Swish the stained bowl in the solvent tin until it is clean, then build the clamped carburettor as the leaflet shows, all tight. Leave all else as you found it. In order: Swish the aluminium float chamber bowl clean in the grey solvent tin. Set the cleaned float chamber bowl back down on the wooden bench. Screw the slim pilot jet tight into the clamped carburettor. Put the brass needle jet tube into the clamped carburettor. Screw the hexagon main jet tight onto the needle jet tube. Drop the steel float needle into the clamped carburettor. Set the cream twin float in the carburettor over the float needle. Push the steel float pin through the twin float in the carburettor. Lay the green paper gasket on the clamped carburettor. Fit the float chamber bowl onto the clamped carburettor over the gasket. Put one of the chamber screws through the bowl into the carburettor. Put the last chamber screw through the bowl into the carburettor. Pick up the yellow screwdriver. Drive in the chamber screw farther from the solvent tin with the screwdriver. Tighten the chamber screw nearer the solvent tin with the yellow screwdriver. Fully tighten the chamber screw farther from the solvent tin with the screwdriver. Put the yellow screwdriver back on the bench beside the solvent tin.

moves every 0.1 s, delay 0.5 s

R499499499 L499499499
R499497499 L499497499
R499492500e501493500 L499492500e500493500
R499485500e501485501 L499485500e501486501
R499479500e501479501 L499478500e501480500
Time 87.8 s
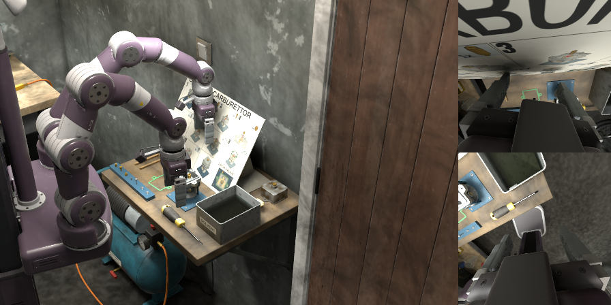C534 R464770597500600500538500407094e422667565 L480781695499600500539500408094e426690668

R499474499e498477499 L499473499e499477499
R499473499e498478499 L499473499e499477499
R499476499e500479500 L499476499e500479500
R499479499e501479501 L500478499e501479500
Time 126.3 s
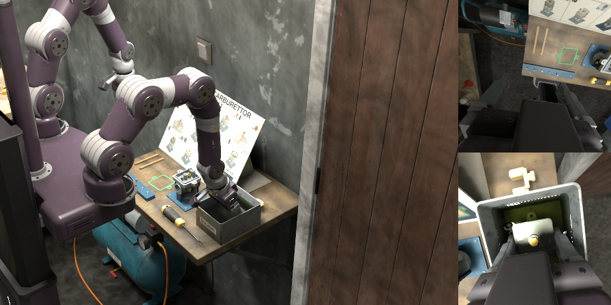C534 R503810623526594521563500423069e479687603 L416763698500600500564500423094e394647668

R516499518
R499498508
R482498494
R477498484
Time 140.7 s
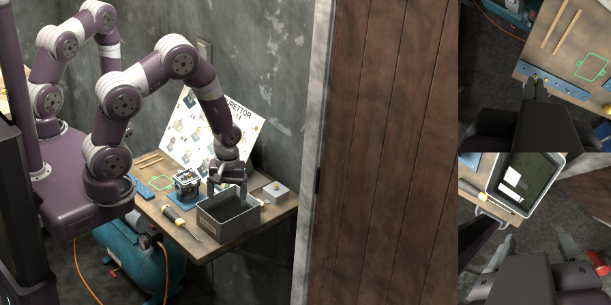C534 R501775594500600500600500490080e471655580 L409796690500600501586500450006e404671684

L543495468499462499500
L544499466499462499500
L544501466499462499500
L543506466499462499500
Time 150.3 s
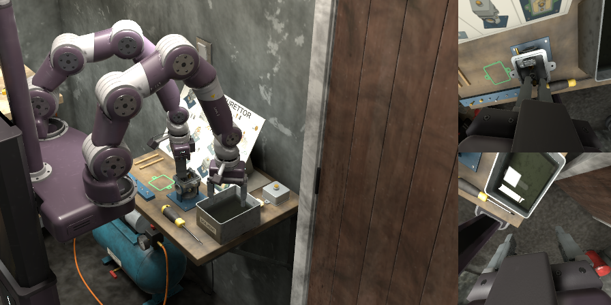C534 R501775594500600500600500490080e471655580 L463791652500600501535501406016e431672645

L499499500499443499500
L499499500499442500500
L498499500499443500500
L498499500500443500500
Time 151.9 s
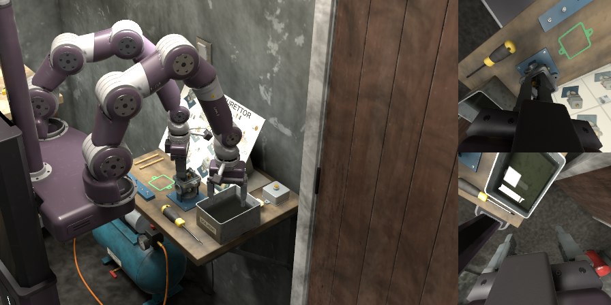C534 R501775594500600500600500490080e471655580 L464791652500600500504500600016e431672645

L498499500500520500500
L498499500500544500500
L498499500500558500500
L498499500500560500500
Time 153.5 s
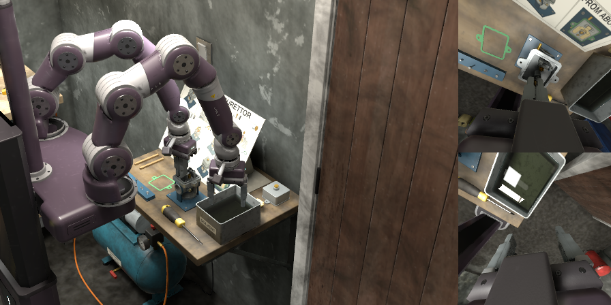C534 R501775594500600500600500490080e471655580 L464791652500600500579500438006e431672645

L498500500500561500500
L498500500501561500500
L498500500501562500500
L498500500501562500500
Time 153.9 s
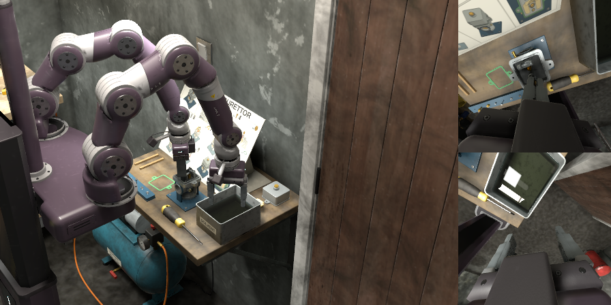C534 R501775594500600500600500490080e471655580 L464791652500600500501500400006e431672645

L498500500501561500500
L498500500501562500500
L498500500501561500500
L498500500501561500500
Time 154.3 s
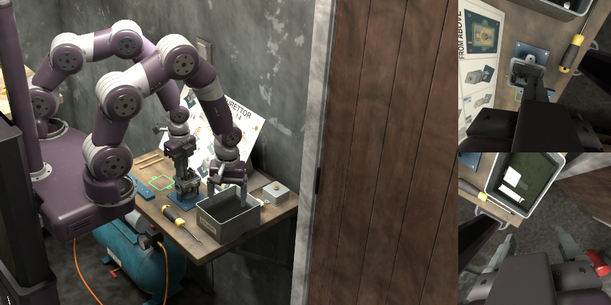C534 R501775594500600500600500490080e471655580 L464791652501600500423500436006e430672645

L498500500501561500500
L498500500501560500500
L498500500500541500500
L498500500500518500500
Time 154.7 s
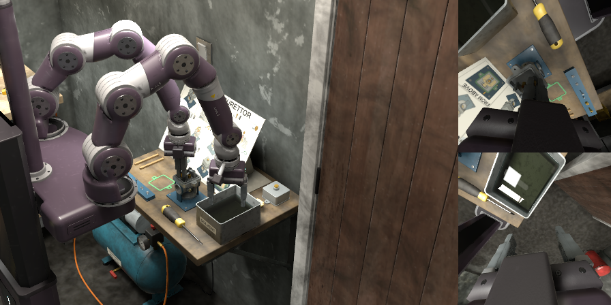C534 R501775594500600500600500490080e471655580 L464791652500600499402500520006e431672645

hold
hold
L498500500500499500510
hold
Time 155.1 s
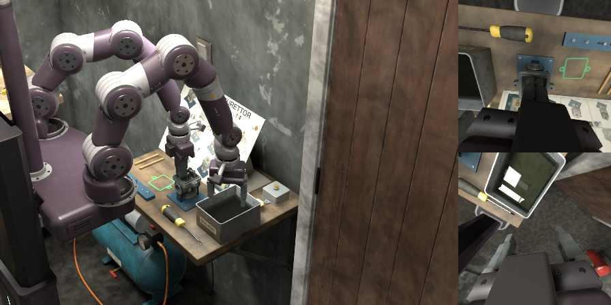C534 R501775594500600500600500490080e471655580 L464791652500600500450500587006e431673645

hold
hold
L500499500500498500500
L500499500500480500500
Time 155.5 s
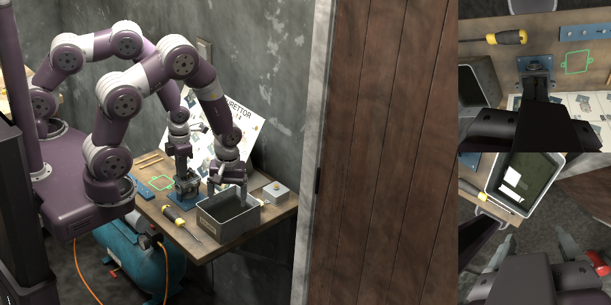C534 R501775594500600500600500490080e471655580 L464791652500600500458500591006e431673645

L499499500500457499500
L499499500500442499500
L499499500499439500500
L499499500499438500500
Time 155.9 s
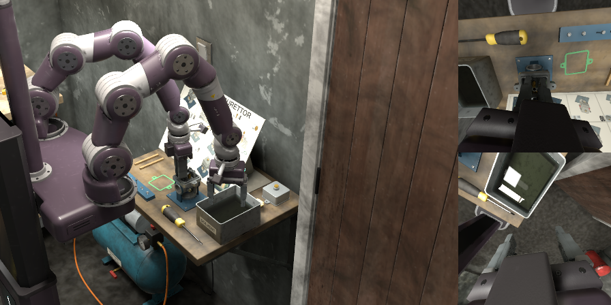C534 R501775594500600500600500490080e471655580 L463791652499600500457500590016e431673645

L499499500500438500500
L498499500500439500500
L498499500500439500500
L499499500500438500500
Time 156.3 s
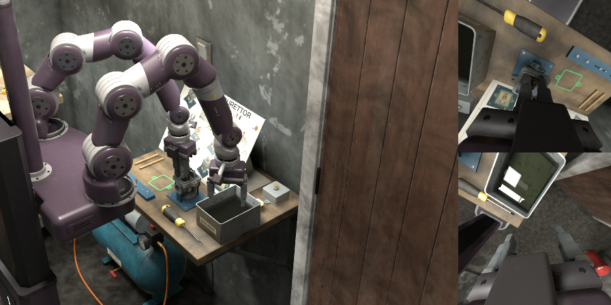C534 R501775594500600500600500490080e471655580 L464791652500600500412500548016e431673645

Re499500500 L499499500499439500500e504498501
L499499500499439499500
L498499500500439500500
L498500500500438500500
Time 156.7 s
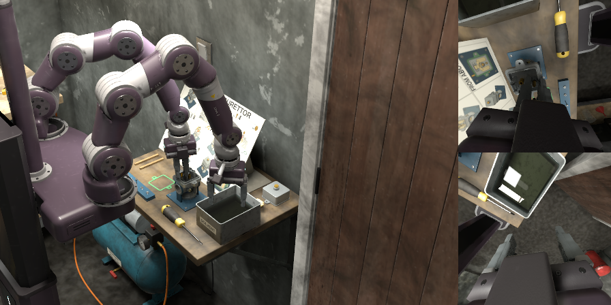C534 R501775594500600500600500490080e471655580 L464791652500600500408500461016e430673645

L499499500500438500500
L499499500499439499500
L499499500499439499500
L499499500499439500500
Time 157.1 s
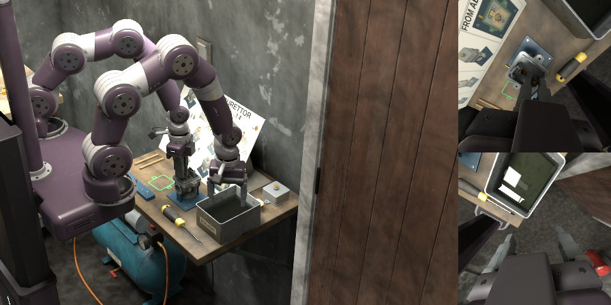C534 R501775594500600500600500490080e471655580 L464791652500600500472500404016e431672645

L499499500500439500500
L499499500500438500500
L499499500500438500500
L499499500499438499500
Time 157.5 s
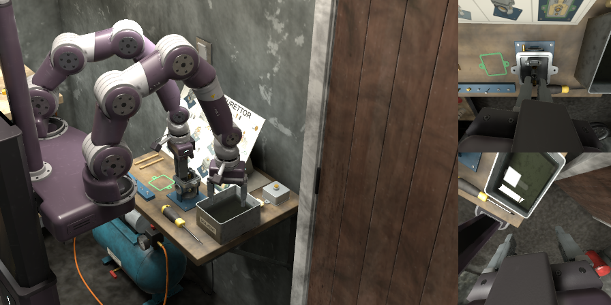C534 R501775594500600500600500490080e471655580 L464791652500600500557500418016e431672645

L498499500500439499500
L498499500500439500500
L499499500499439500500
L499499500499439500500
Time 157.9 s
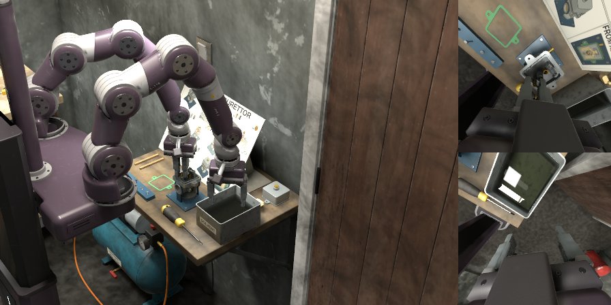C534 R501775594500600500600500490080e471655580 L464791652499600500600501494016e431672645

L498499500500441500500
L498499500500458500500
L499499500500482499500
L499499500
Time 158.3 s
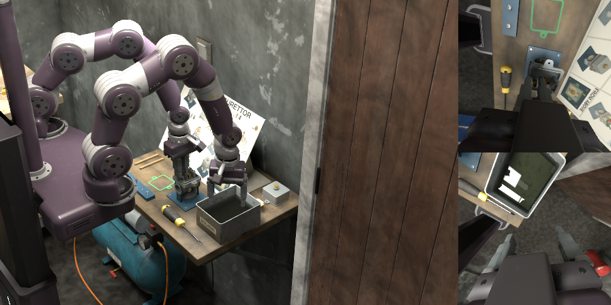C534 R501775594500600500600500490080e471655580 L464791652499600500568500574016e431672645

L499499500500500500500
hold
hold
L498500500500500500484
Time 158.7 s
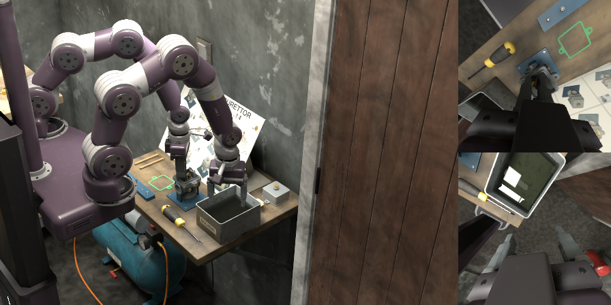C534 R501775594500600500600500490080e471655580 L464791652499600499504501600016e431672645

hold
hold
hold
L498499500500502500500
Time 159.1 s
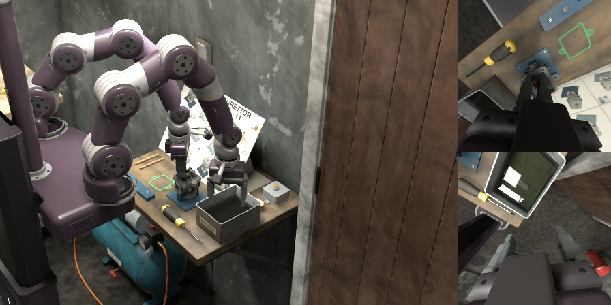C534 R501775594500600500600500490080e471655580 L464791652500600500503501600016e431672645

L498499500500520500500
L498500500501544500500
L498500500501558500500
L498500500500561500500
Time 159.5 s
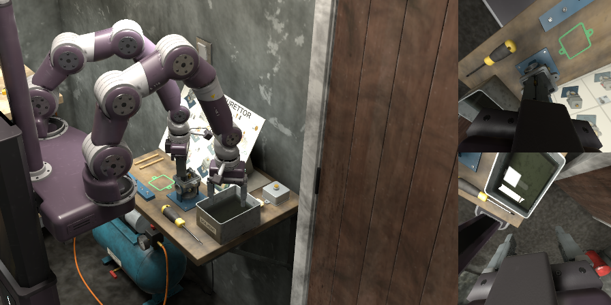C534 R501775594500600500600500490080e471655580 L464791652500600500503500600006e431672645

L498500500500561500500
L498500500501561500500
L498500500501562500500
L498500500501562500500
